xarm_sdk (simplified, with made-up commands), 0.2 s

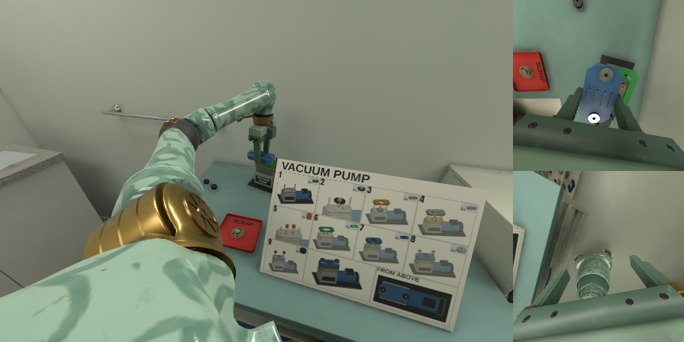R 449 -157 1022, 0 0 -100, 0 -100 0, 110. L 380 651 1014, 0 0 -100, 80 60 0, 56. Base. Head 67 33. Camera 117 83 1353, 33 77 -55, 92 -39 0
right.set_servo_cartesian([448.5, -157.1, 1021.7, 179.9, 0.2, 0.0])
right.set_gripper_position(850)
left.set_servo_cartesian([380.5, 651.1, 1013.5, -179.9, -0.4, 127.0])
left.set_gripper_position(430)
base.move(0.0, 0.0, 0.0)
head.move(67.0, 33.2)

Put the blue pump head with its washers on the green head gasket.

right.set_servo_cartesian([448.3, -157.4, 1022.0, 179.9, 0.2, 0.0])
left.set_servo_cartesian([398.6, 662.1, 1013.9, -180.5, -0.7, 127.4])
left.set_gripper_position(366)
base.move(-0.1, 0.1, 0.0)
